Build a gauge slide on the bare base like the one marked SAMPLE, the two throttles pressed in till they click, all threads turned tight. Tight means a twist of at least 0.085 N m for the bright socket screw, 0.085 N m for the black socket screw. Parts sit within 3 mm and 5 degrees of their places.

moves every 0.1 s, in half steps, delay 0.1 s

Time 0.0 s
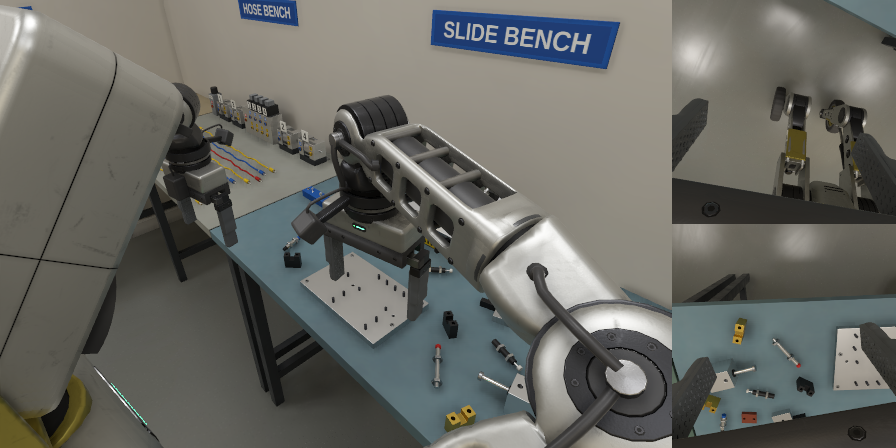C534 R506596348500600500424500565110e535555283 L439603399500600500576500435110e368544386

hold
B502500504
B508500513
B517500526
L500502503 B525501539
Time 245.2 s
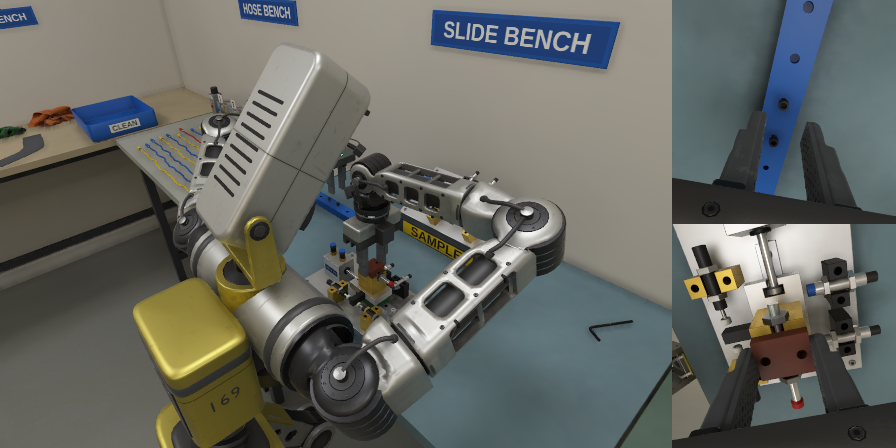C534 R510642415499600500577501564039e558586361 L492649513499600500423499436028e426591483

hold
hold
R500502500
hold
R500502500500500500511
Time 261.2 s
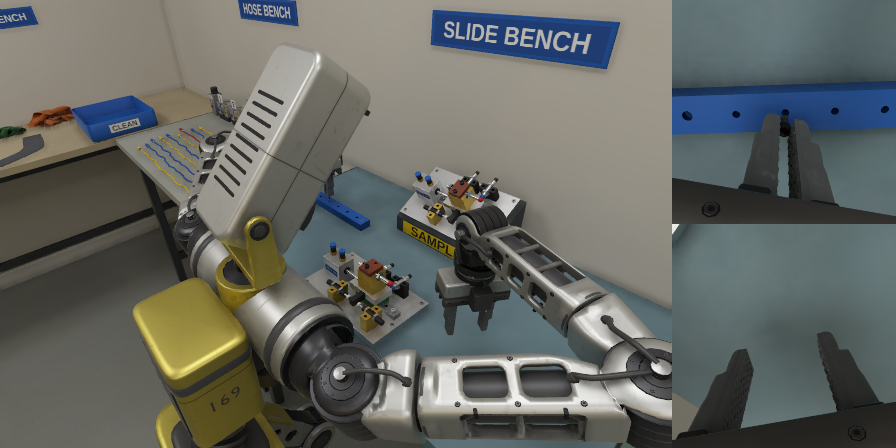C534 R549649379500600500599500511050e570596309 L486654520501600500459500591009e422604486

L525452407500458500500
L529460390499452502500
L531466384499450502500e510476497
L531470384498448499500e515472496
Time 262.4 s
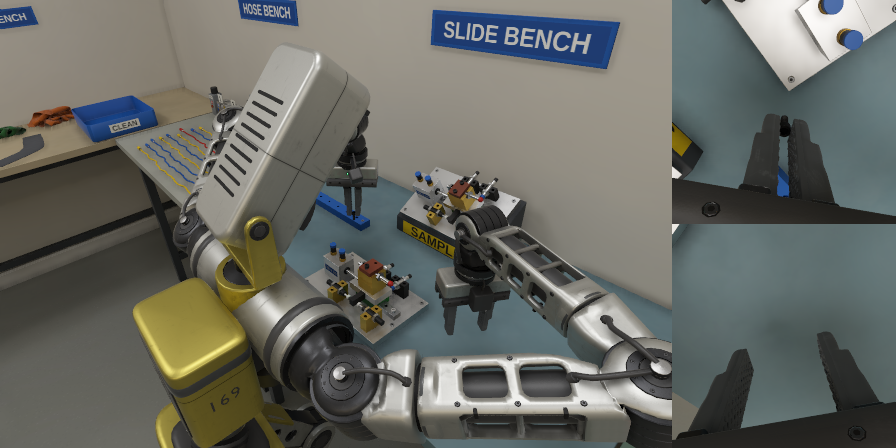C534 R549649379500600500599500511050e570596310 L503632452499600501401499511009e438585481

L530480382498446499500
L529490388500450500500
L528504399500454500500
L521520426498466499500
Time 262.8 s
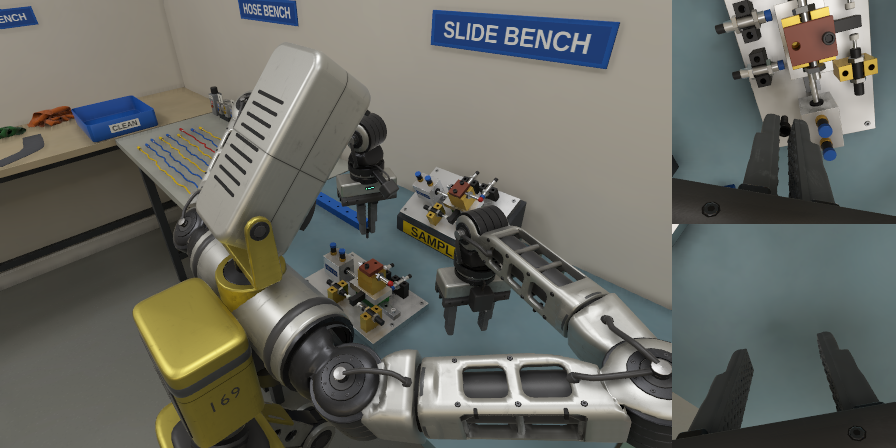C534 R549649379500600500599500511050e570596309 L510629428499600501403500474009e453575472

L511530461498482499500
L504528488498494499500
L501516498
hold
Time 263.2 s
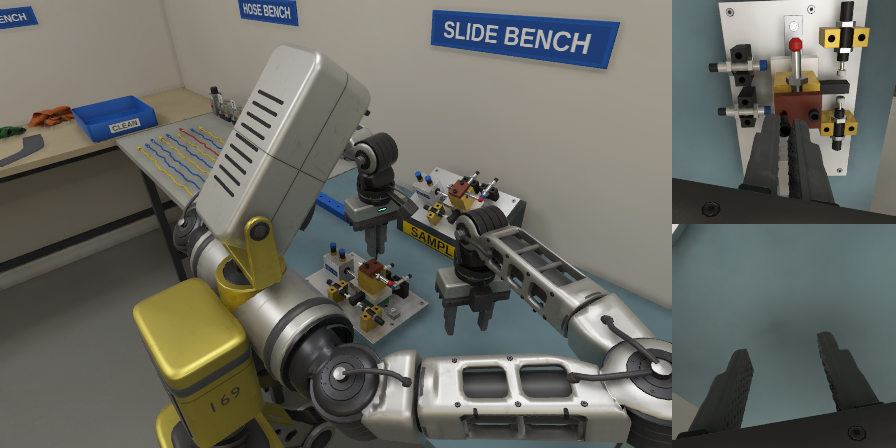C534 R549649379500600500599500511050e570596309 L512634417499600501409500459009e461573467

hold
hold
L500502503
L500504503
L500506503
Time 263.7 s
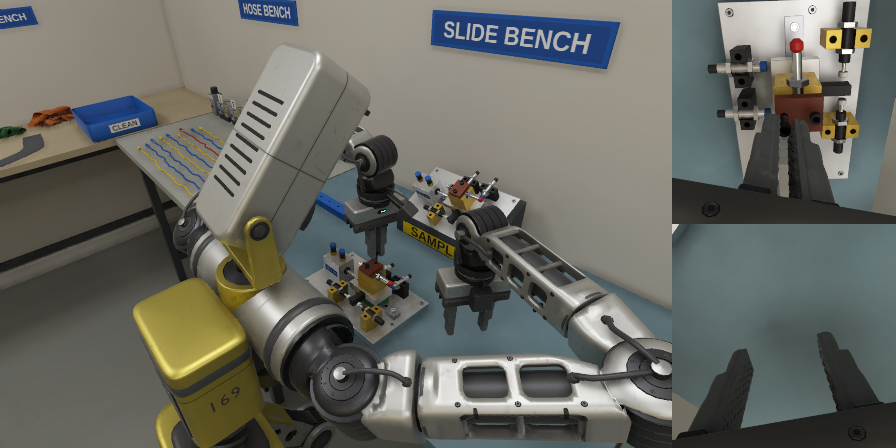C534 R549649379500600500599500511050e570596309 L512634418500600500409500459009e461573467

L500506503
L500508503
L499510502
L500508500
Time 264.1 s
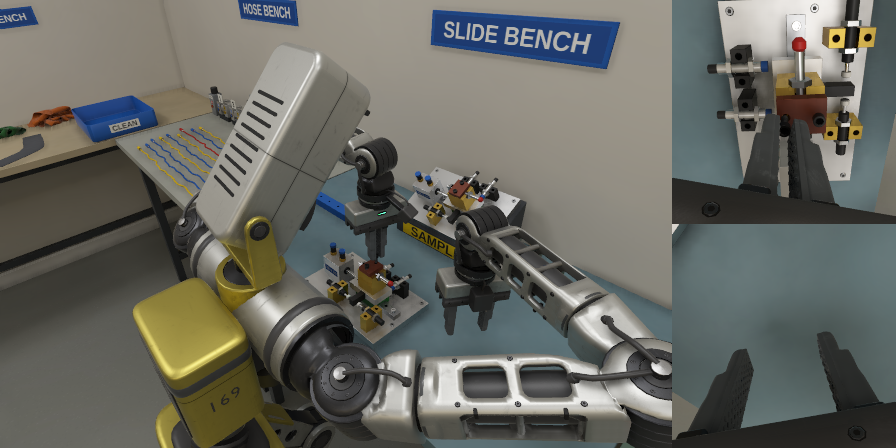C534 R549649379500600500599500511050e570596309 L512636418500600500409500459009e461574468

hold
hold
hold
L500508500
L500514500
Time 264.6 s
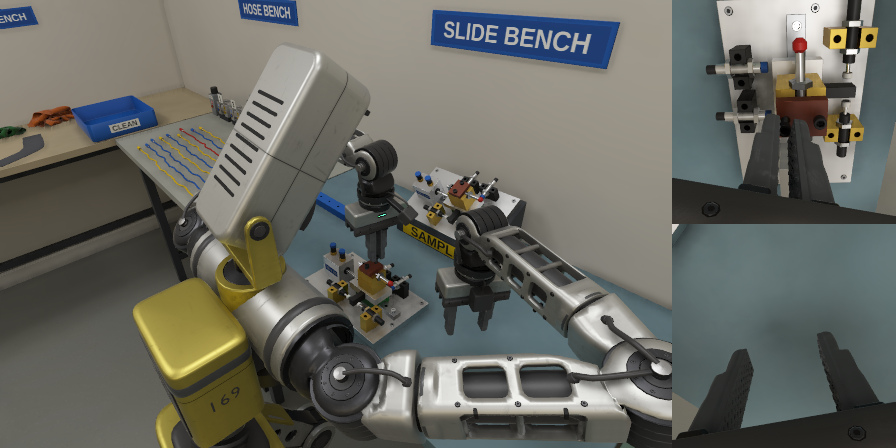C534 R549649379500600500599500511050e570596309 L512637418500600500409500459009e461575468

L500512500
hold
hold
L500502500500548500500
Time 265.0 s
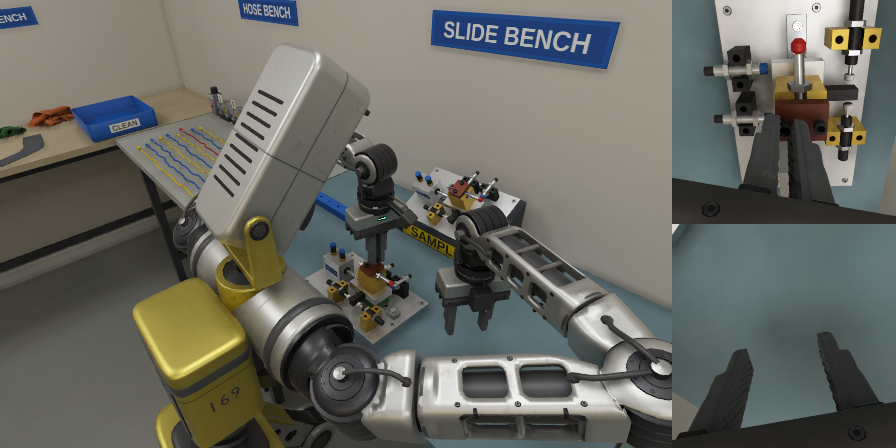C534 R549649379500600500599500511050e570596309 L512639418500600501409500459009e462575468

L500502500500598500500
L500502500499622502500e509528511
L500502500499624502500
L500502500500622500500
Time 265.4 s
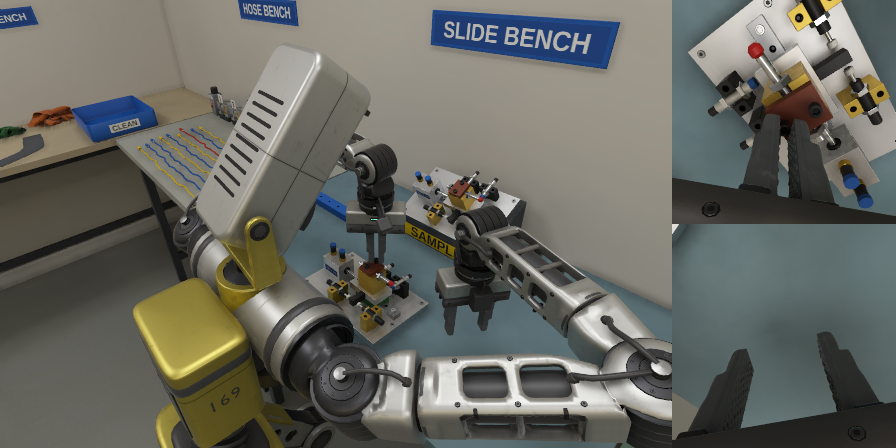C534 R549649379500600500599500511050e570596309 L513639418500600501403500525009e463579470

L500502500500622500500
L500502500500624500500
L500502500500624500500
L500502500500622500500
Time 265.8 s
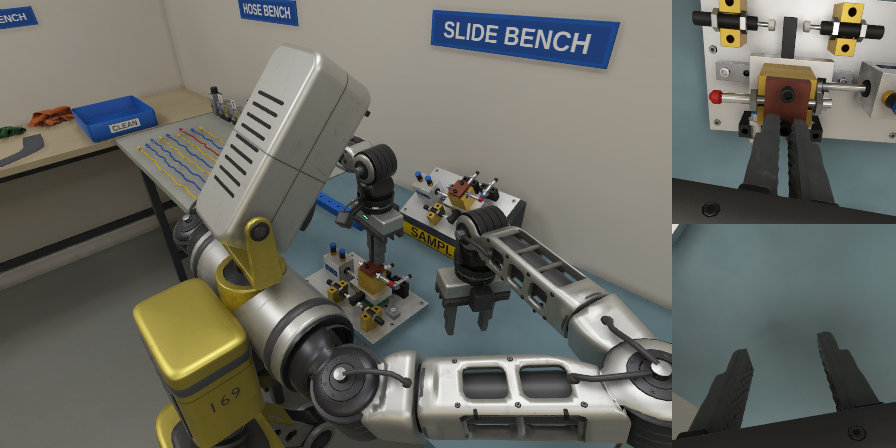C534 R549649379500600500599500511050e570596309 L513639418500600500459500591009e465586472

L500502500500622500500e509524504
L498502499500622500500
L498502499500622500500
L498502499500622500500
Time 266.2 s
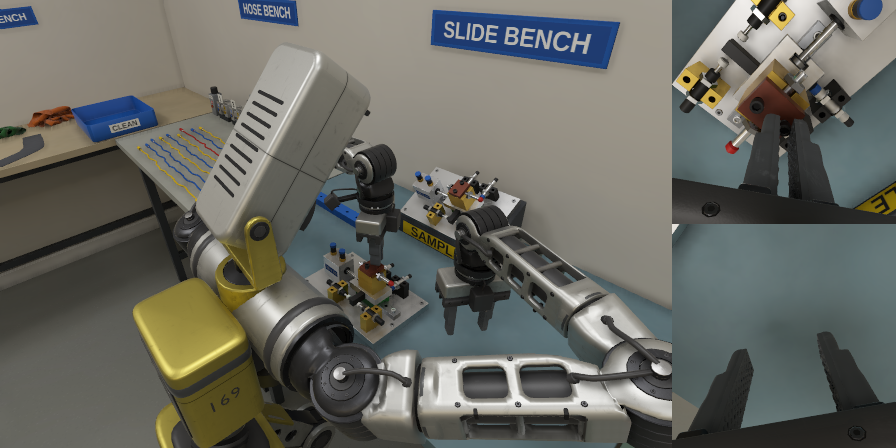C534 R549649379500600500599500511050e570596309 L513639418501600500545500589009e467591473

L500502500500622500500
L499500502500622500500
L499500502500622500500e507520500
L499500502500622500500e498494499
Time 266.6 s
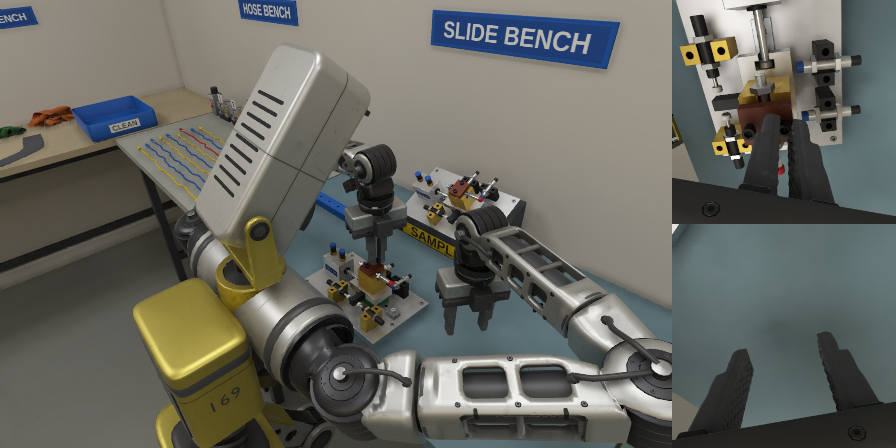C534 R549649379500600500599500511050e570596309 L513639417500600499598500521009e469597474

L499500502500624500500
L499500502500622500500e502506501
L499500502500622500500e498492499
L499500502501622498500
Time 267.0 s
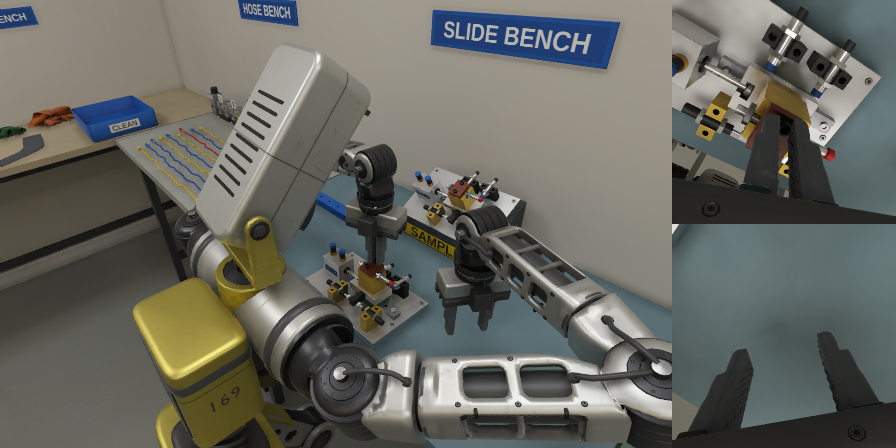C534 R549649379500600500599500511050e570596309 L512639418500600499578500437009e469598474

L499500502501622498500e501500498
L499500502500622500500e501498498
L499500502500622500500
L499500502500624500500e506514499
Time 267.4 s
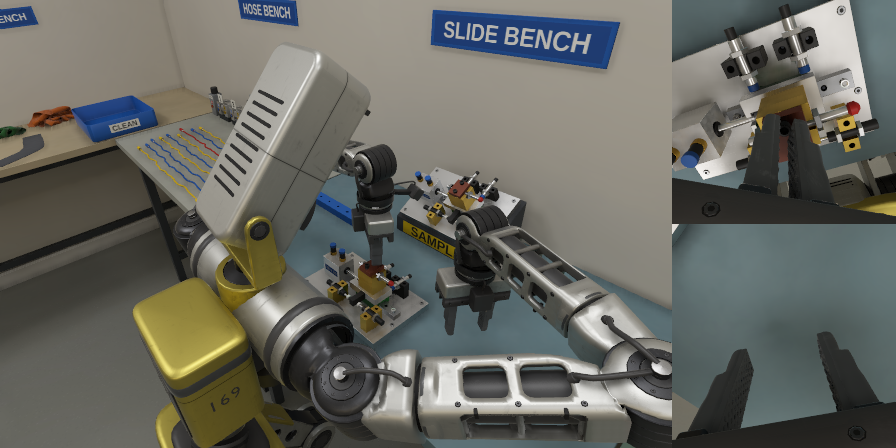C534 R549649379500600500599500511050e570596309 L512639418500600500500500400009e469598474

L502500501500616500500
L500500500500572500500
L500500500500528500500
hold
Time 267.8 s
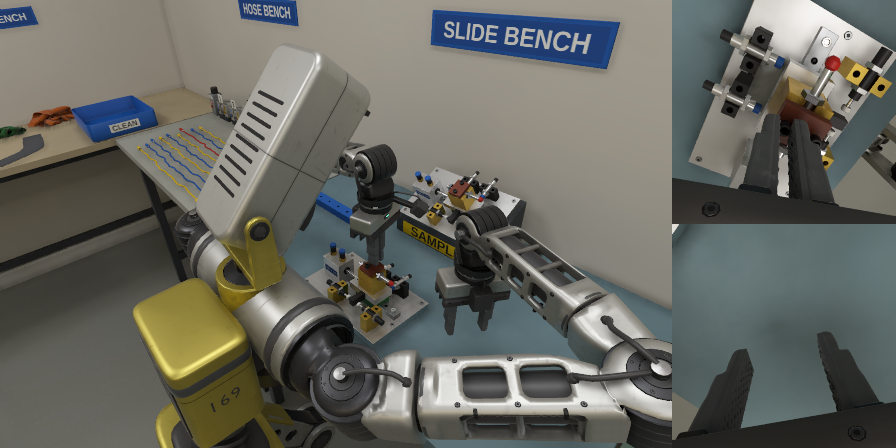C534 R549649379500600500599500511050e570596309 L512639418500600500439500421009e470601474

hold
L500500500500500500510
L500500500500500500505
L500500500500490500500
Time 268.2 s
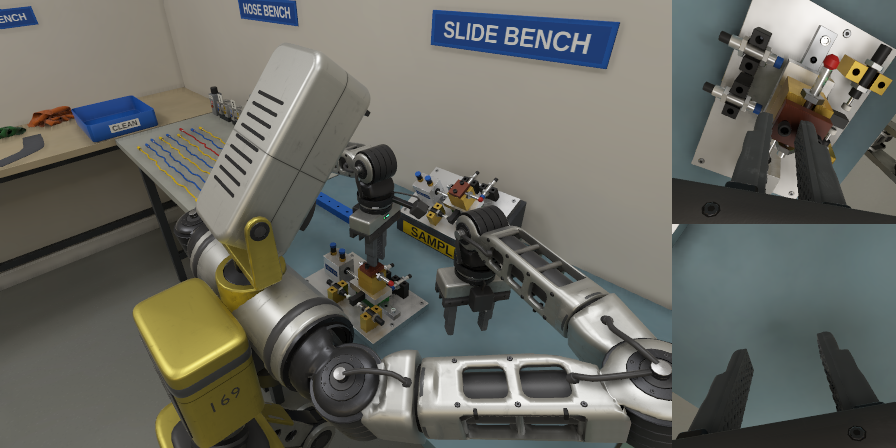C534 R549649379500600500599500511050e570596309 L512639418499600500438500421019e470601474

L500500500500450500500
L500500500500406500500
L500500500500382500500e490474500
L500500500500378500500
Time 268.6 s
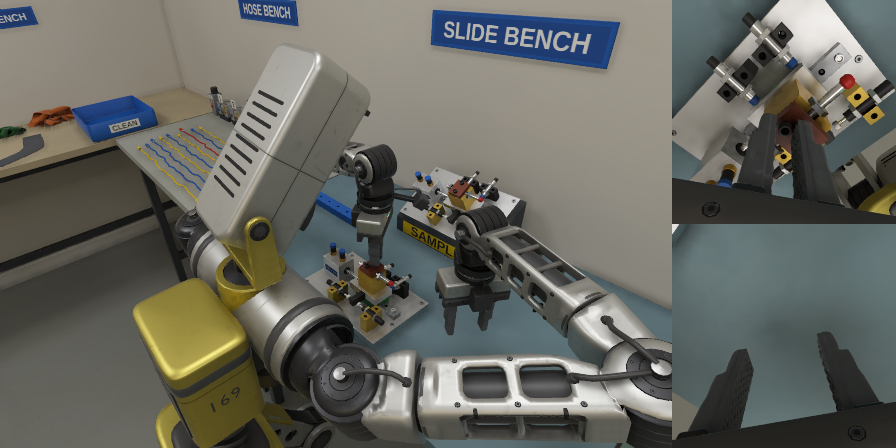C534 R549649379500600500599500511050e570596309 L512639418500600500479500402014e470600474

L500500500500378500500
L500500500500378500500
L500498500500378500500e490470497
L500500500500378500500
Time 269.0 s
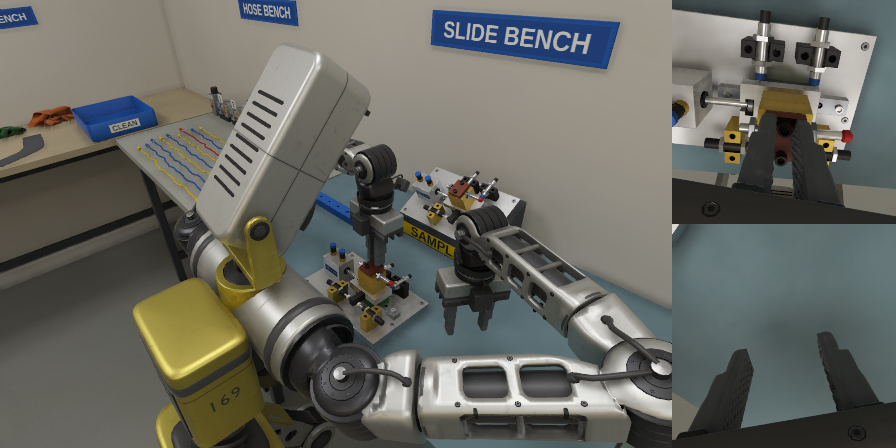C534 R549649379500600500599500511050e570596309 L512639418500600500563500422014e468594474

L501500498498378499500
L500500500498378499500e489474495
L500500500500376500500
L500500500500376500500
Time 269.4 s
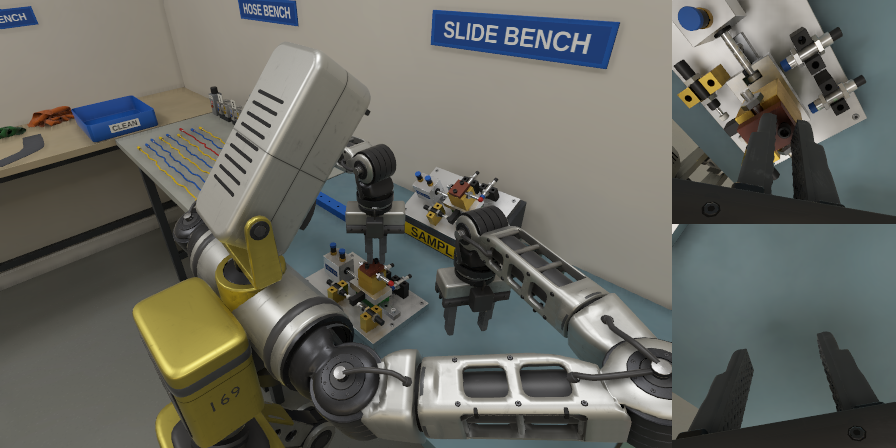C534 R549649379500600500599500511050e570596309 L512639418500600499600500500014e466589473

L500500500500378500500e490468490
L500498500500378500500
L500498500500378500500
L501500498500378500500e489466487
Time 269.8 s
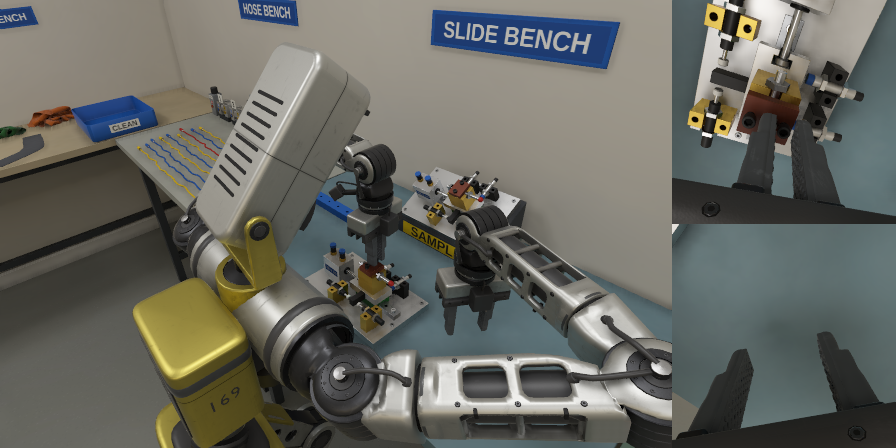C534 R549649379500600500599500511050e570596309 L512639418501600500562500578014e464582471

L500500500500378500500
L500500500500378500500
L500500500500378500500
L500500500500378500500e488462479
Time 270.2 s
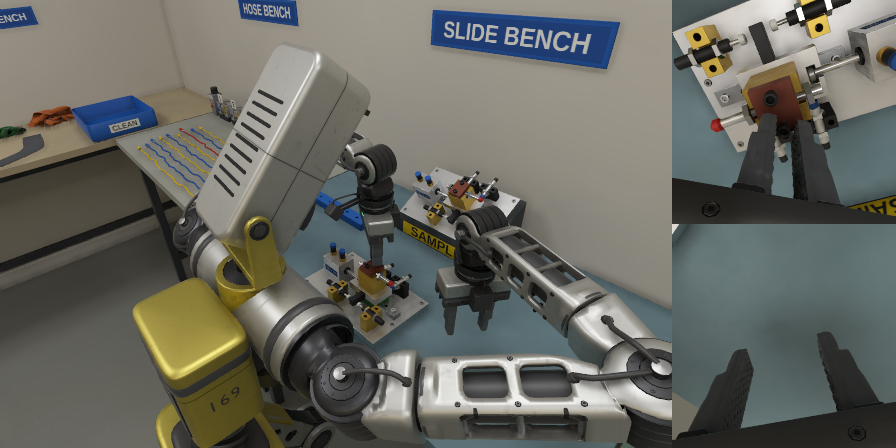C534 R549649379500600500599500511050e570596309 L512639418500600500478500598014e462575468

L500500500500378500500
L500500500500378500500
L500500500500378500500
L500498500500378500500e487460466
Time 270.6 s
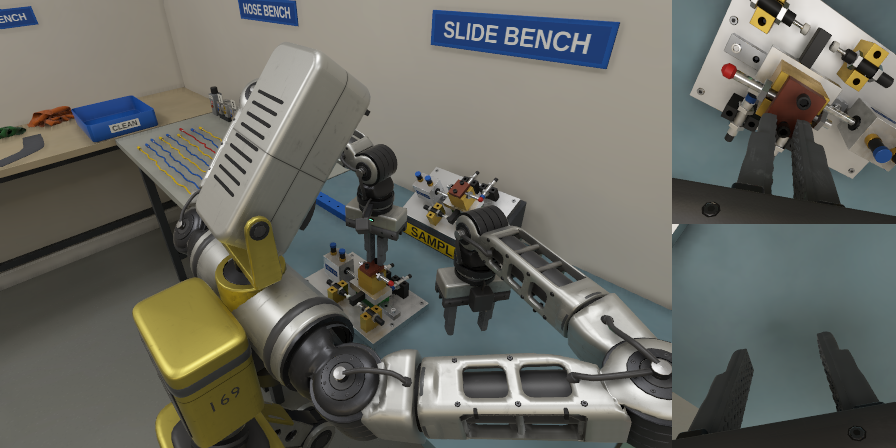C534 R549649379500600500599500511050e570596309 L512639418500600500410500544014e459568464

L500498500500378500500
L500500500500386500500
L500500500500428500500
L500500500500472500500
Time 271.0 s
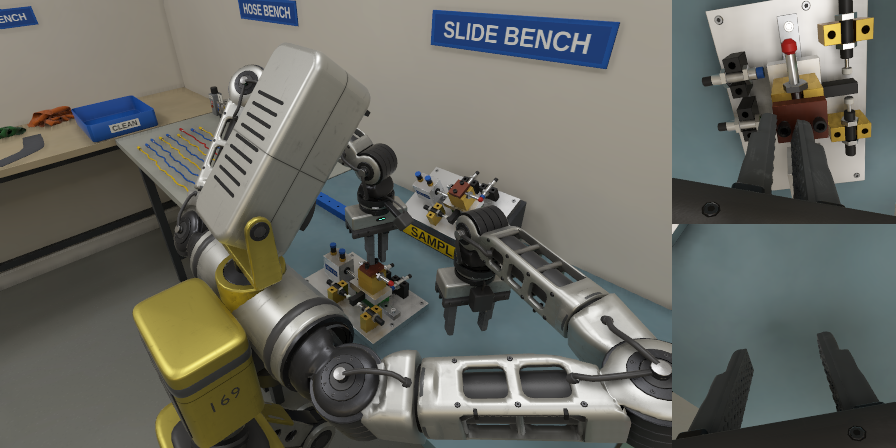C534 R549649379500600500599500511050e570596309 L513639418500600500407500463014e457560457

hold
hold
L500500500500502500486
hold
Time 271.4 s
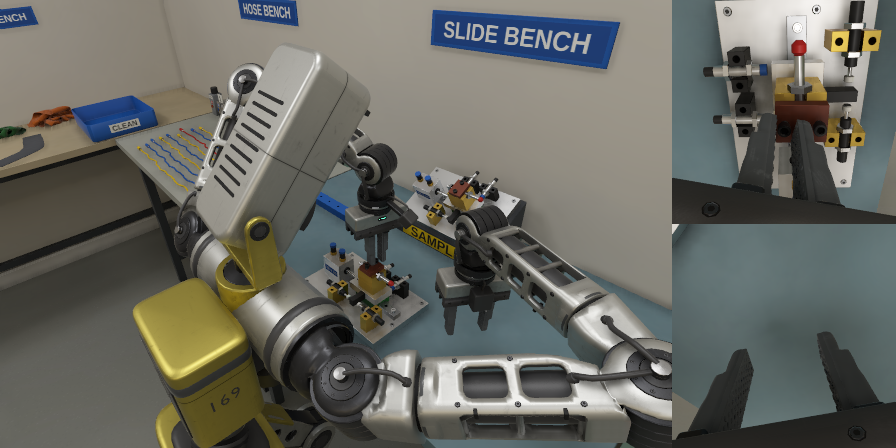C534 R549649379500600500599500511050e570596309 L513639418500600500409500458011e456559456

hold
hold
L500500500502508501500
L500500500502550501500
L500500500500594500500
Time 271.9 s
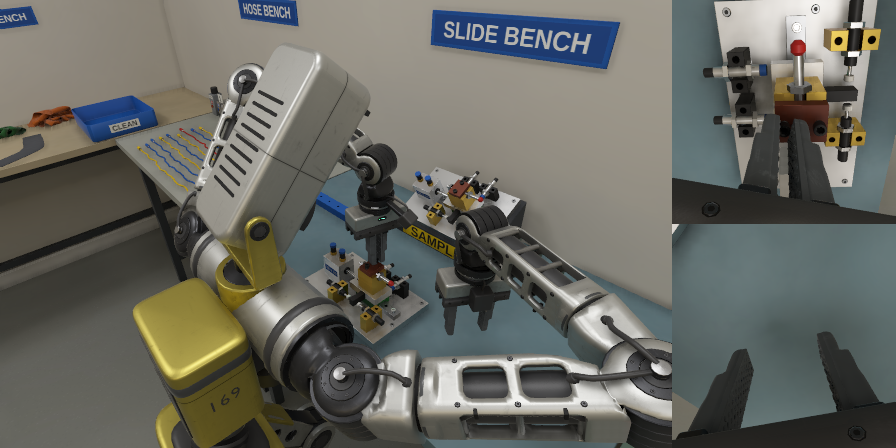C534 R549649379500600500599500511050e570596309 L513639418500600500408500461009e457559456

L500500500498616499500
L500500500500622500500
L500500500500622500500
L500500500500622500500e510532524
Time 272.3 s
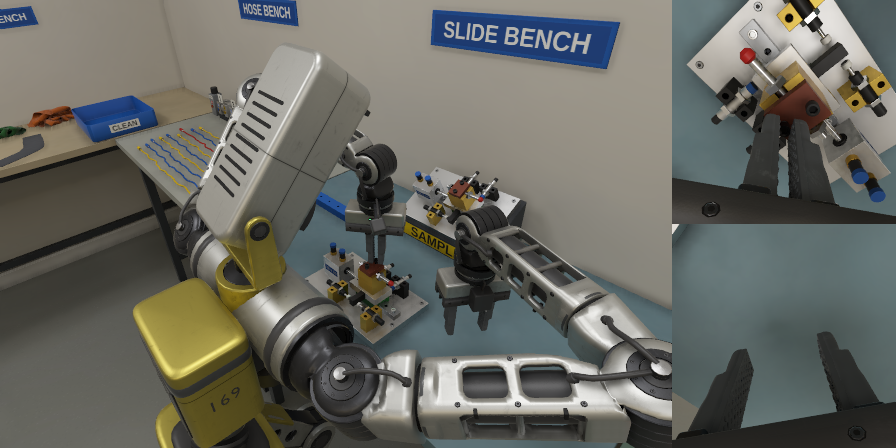C534 R549649379500600500599500511050e570596309 L513639418500600501407500536009e459566462

L500500500500622500500
L500500500500622500500
L500500500500622500500
L500500500500622500500
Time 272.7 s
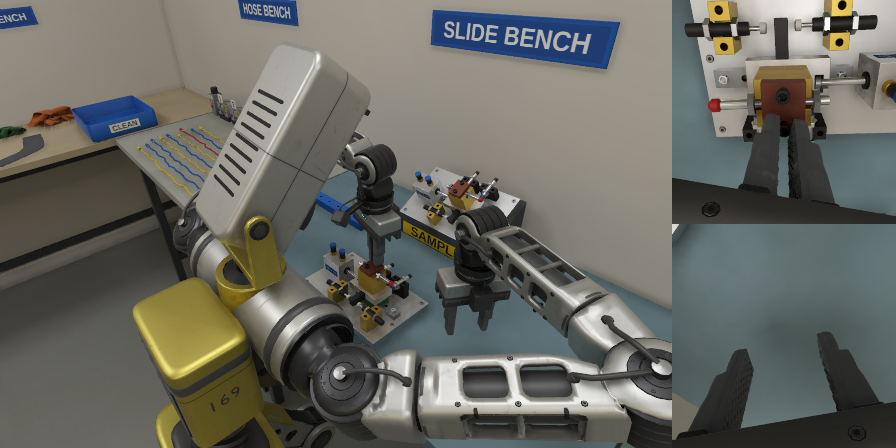C534 R549649379500600500599500511050e570596309 L513639418501600501469500595009e461574467

L500500500500622500500e508530513
L500500500500622500500
L501500498500622500500
L501500498500622500500
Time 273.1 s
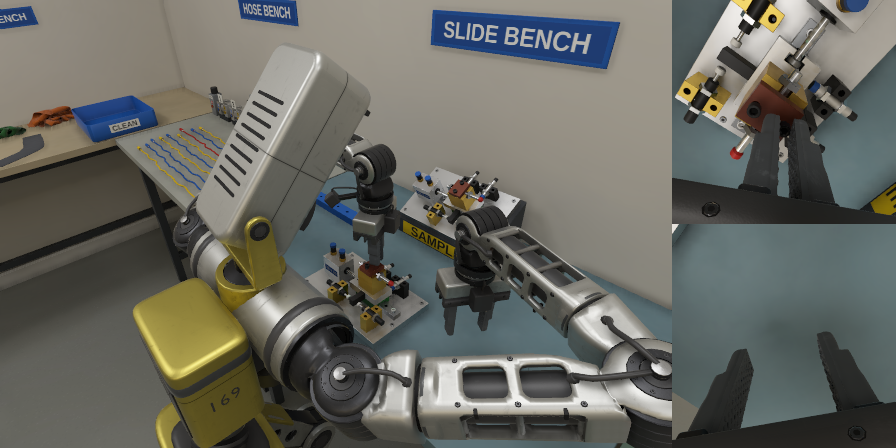C534 R549649379500600500599500511050e570596309 L513639418501600500555500584009e463581471

L501500498500622500500e510526507
L500500497500622500500
L500500497500622500500
L500500500500624500500
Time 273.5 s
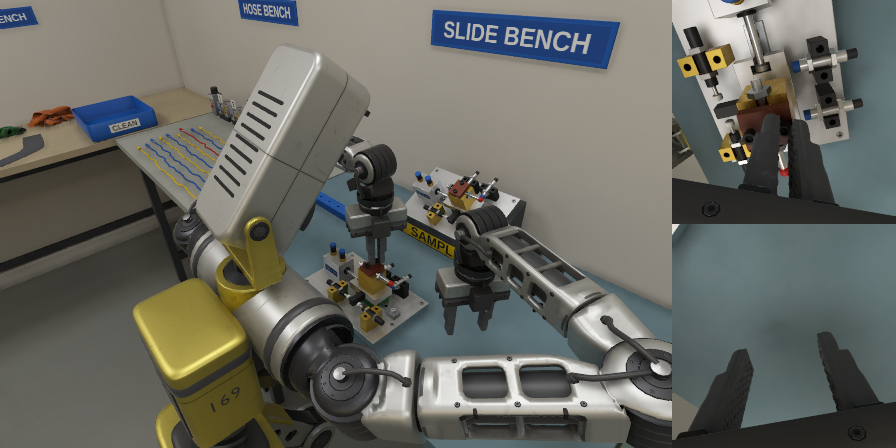C534 R549649379500600500599500511050e570596309 L513639418500600500599500510009e465587473

L500500500500624500500e509524504
L500500500500622500500
L500500500500622500500
L500500500500622500500
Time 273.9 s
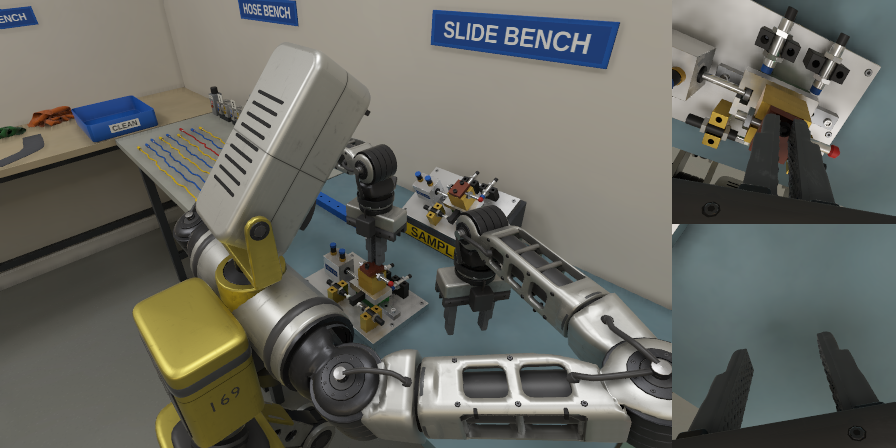C534 R549649379500600500599500511050e570596309 L513639418500600500570500429009e468593474

L500500500500622500500e511522498
L500500500500622500500
L500500500500622500500
L500500500500614500500e510518497
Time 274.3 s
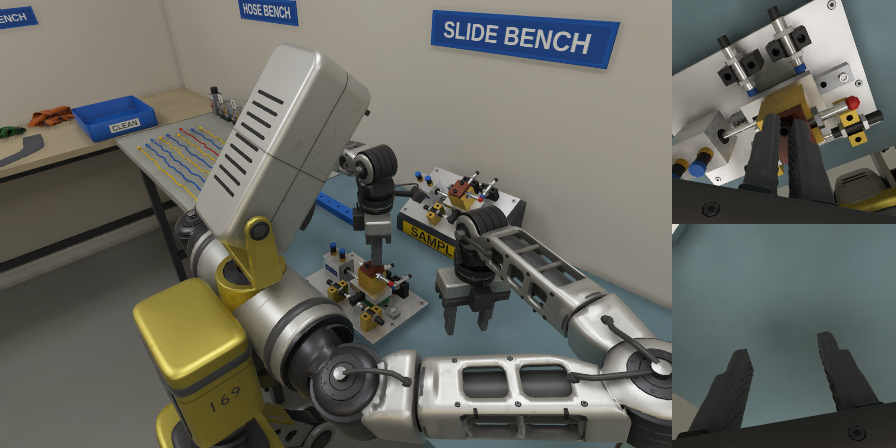C534 R549649379500600500599500511050e570596309 L513639418500600500489500401009e470599474

L498500499500574500500
hold
hold
hold
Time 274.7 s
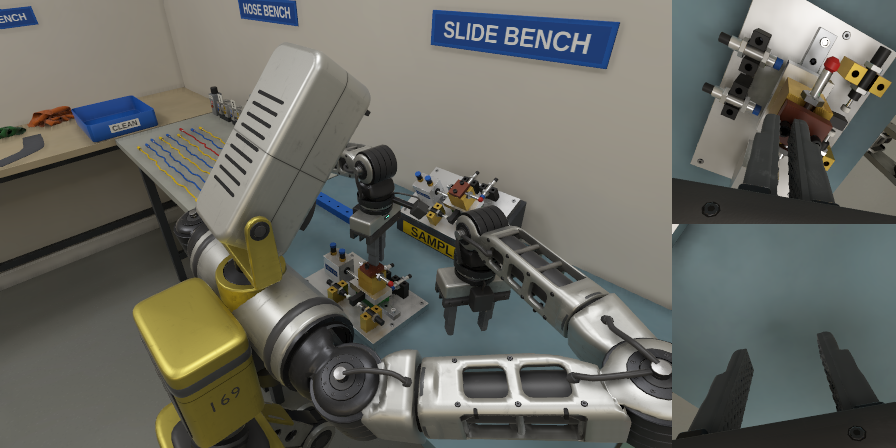C534 R549649379500600500599500511050e570596309 L512639418500600500439500421009e471601474

L500500500
L500500500500500500510
L500500500500500500505
hold
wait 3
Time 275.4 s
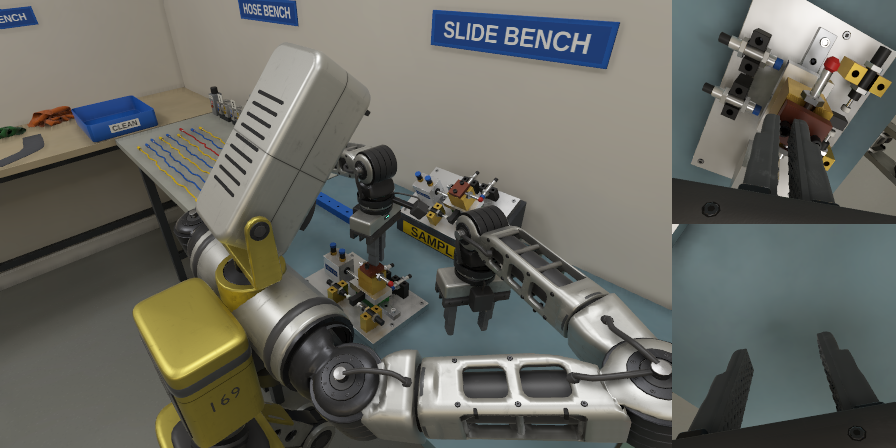C534 R549649379500600500599500511050e570596309 L512639418500600500439500421013e471601474

L500500500500492500500
L500500500500450500500
L500500500500406500500
L500500500500384500500e490474500
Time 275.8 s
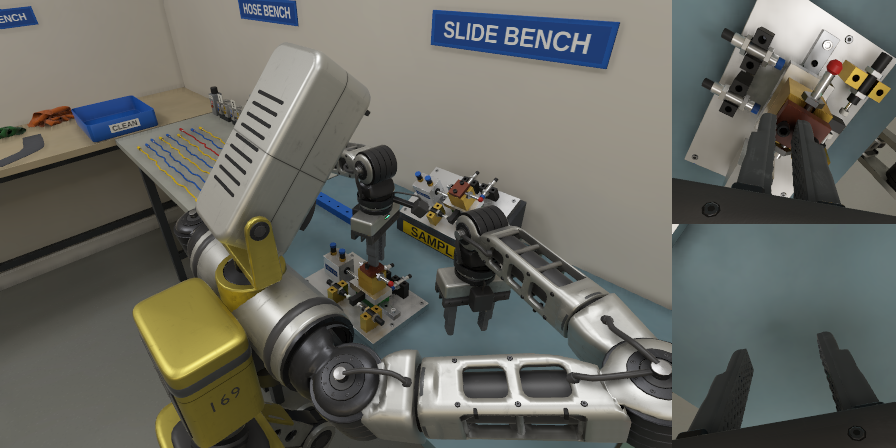C534 R549649379500600500599500511050e570596309 L512639417500600500451500413014e471601474

L500500500500378500500
L500500500500378500500
L500500500498378499500
L500500500498378499500e488474499
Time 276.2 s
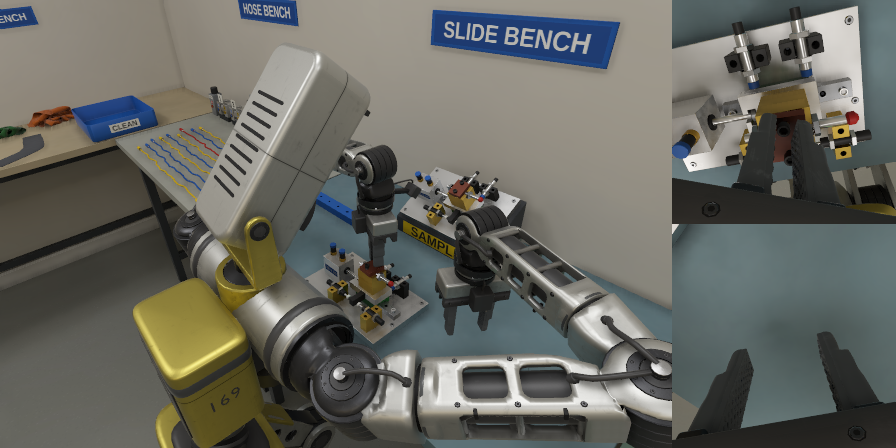C534 R549649379500600500599500511050e570596309 L513639417500600500534500406014e469596474

L500500500499378502500
L501498498500378500500
L500500500500376500500e489470495
L500500500500378500500
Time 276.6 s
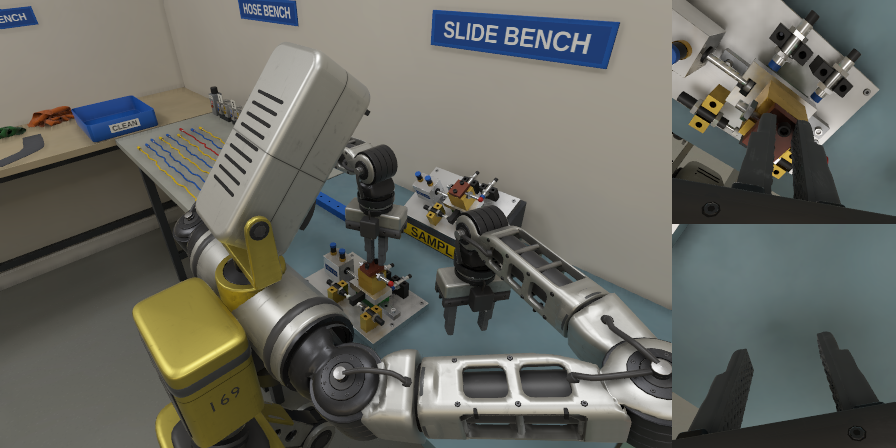C534 R549649379500600500599500511050e570596309 L513639417500600500595500468014e467590473

L500500500500378500500
L500500500500378500500
L500500500500378500500e487466491
L500500500500378500500
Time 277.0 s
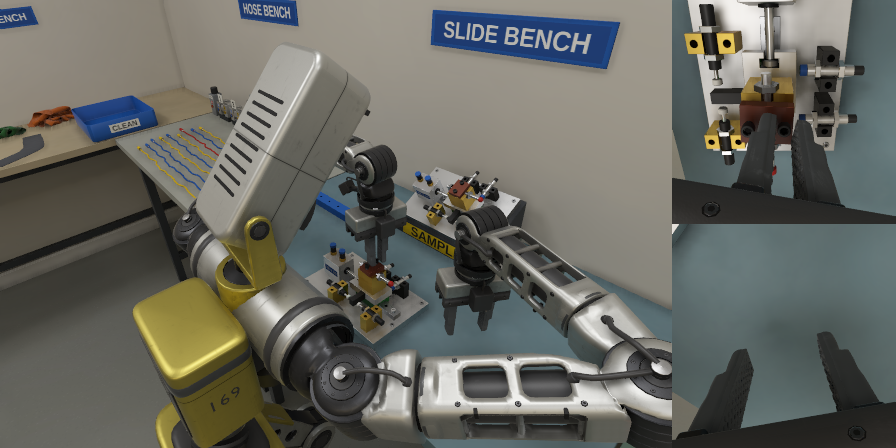C534 R549649379500600500599500511050e570596309 L513639417500600500585500553014e465585472

L500498500501378498500
L500500500501378498500
L500500500500378500500e489466485
L500500500498378499500
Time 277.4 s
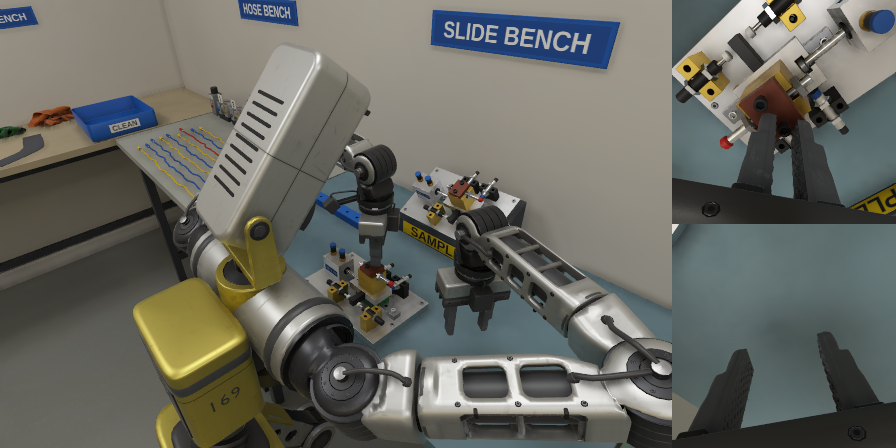C534 R549649379500600500599500511050e570596309 L513639417501600501512499599014e463578469

L500498500500376500500
L500500500500378500500e490462476
L500500500500378500500
L500500500500378500500
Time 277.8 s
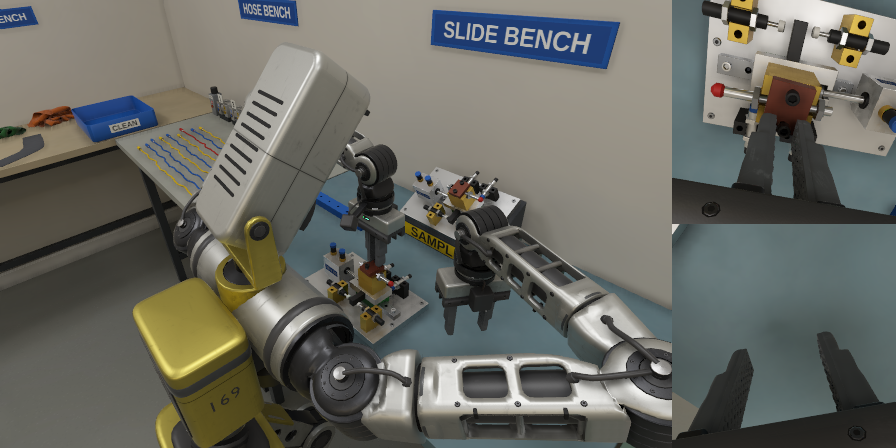C534 R549649379500600500599500511050e570596309 L513639417500600501430500571014e460570465

L500500500500378500500
L500500500500378500500
L498500499500386500500e488462465
L500500500500428500500
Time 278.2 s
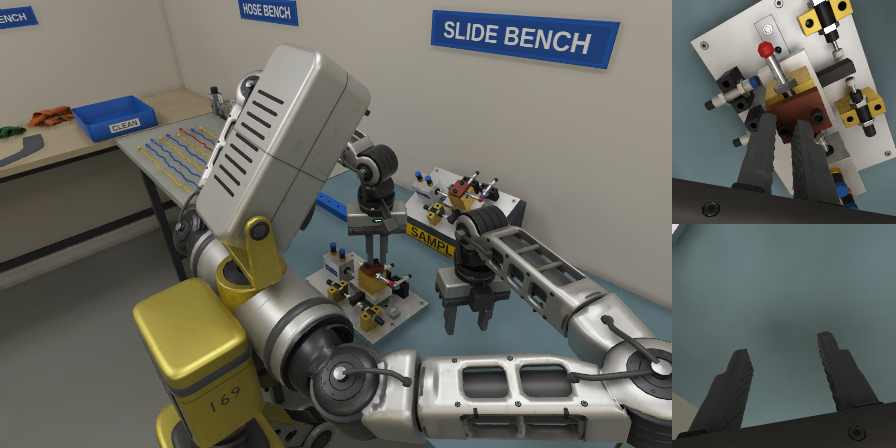C534 R549649379500600500599500511050e570596309 L513639417500600501400500490014e458563459

L500500500500472500500
hold
hold
L500500500500502500486
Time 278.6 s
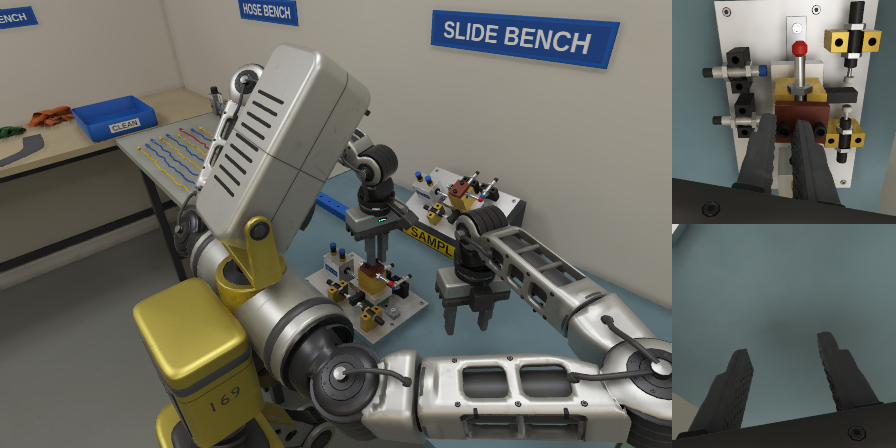C534 R549649379500600500599500511050e570596309 L513639418500600501409500458014e457559456

hold
L500500500500500500500
hold
L500500500500508500500
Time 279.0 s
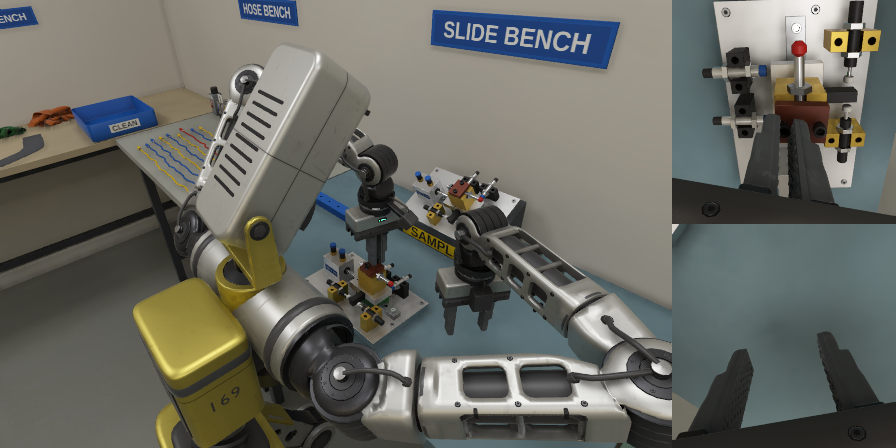C534 R549649379500600500599500511050e570596309 L513639417499600500409500459009e457559456

L500500500500550500500
L500500500500594500500
L500500500500618500500
L500500500500622500500
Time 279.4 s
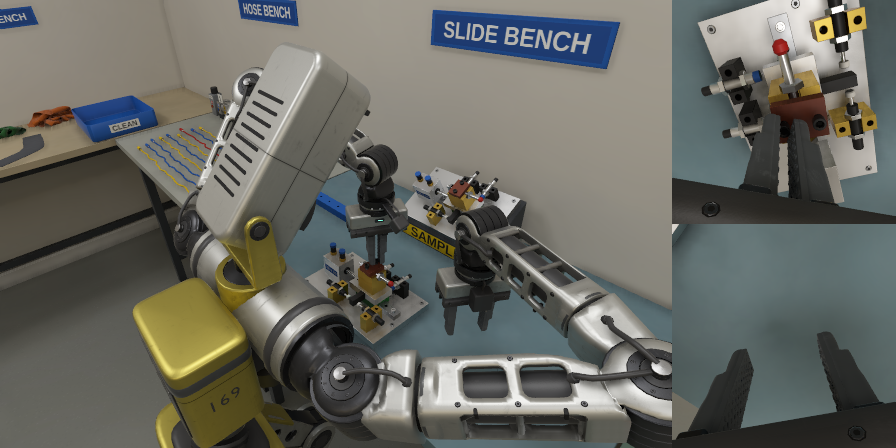C534 R549649379500600500599500511050e570596309 L513639417500600501400500492009e458562459

L500500500500622500500
L500500500500622500500e510534524
L500500500500622500500
L500500500500622500500
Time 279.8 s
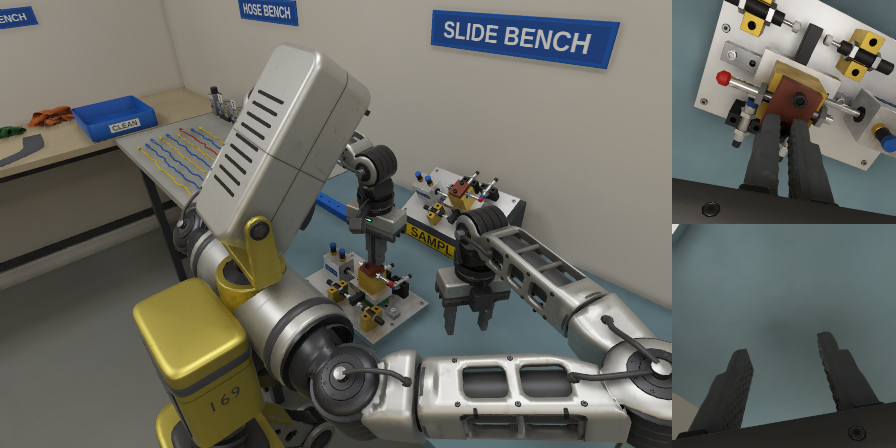C534 R549649379500600500599500511050e570596309 L512639418500600501431500573009e460571465

L501500498500622500500
L501500498500622500500e510530514
L501500498500622500500
L500500500500622500500
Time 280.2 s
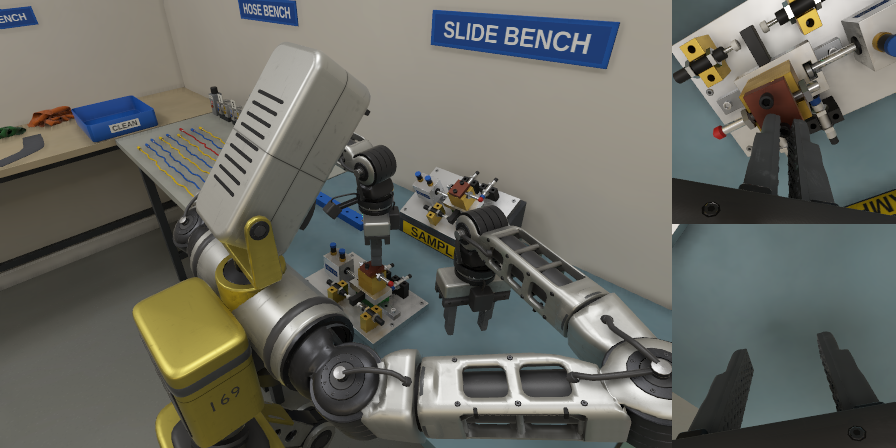C534 R549649379500600500599500511050e570596309 L513639417501600501514499599009e463578469

L500500500500622500500
L500500500499622502500e509528509
L500500500500622500500
L500500500500622500500
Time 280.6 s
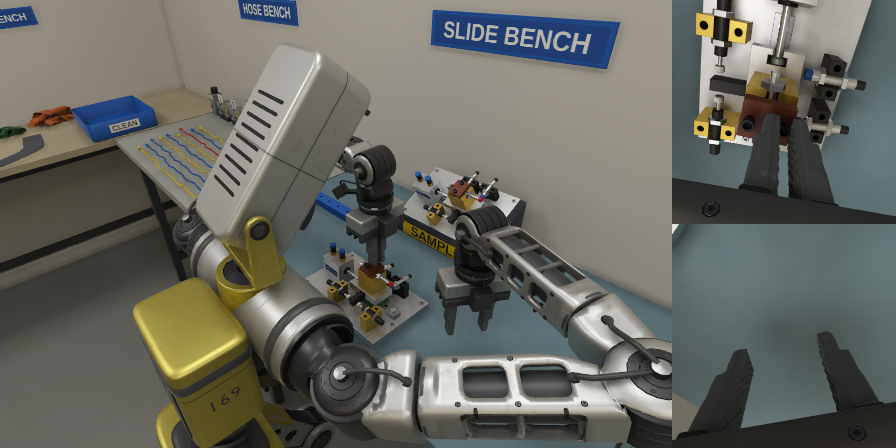C534 R549649379500600500599500511050e570596309 L513639417501600500586500552009e465585472

L500500500500622500500
L500500500500622500500e509524504
L498500499500622500500
L498500499500622500500
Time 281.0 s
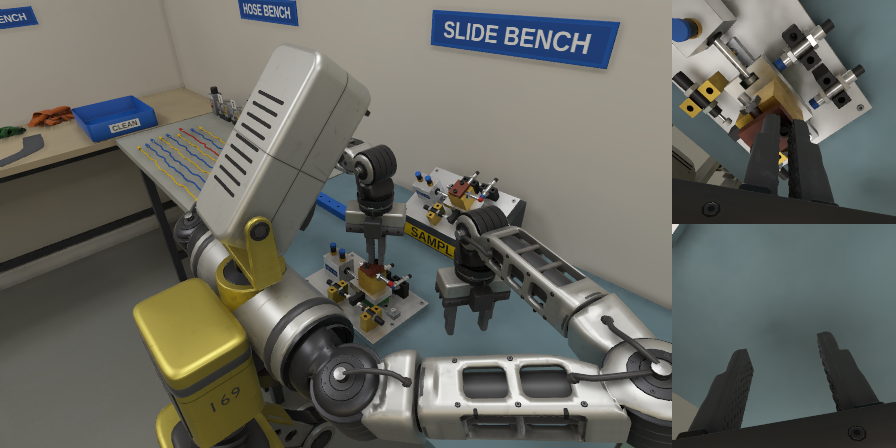C534 R549649379500600500599500511050e570596309 L513639418500600499594499466009e467591473

L500500500500622500500
L500500500500624500500e510522500
L500500500500624500500
L498500499500622500500
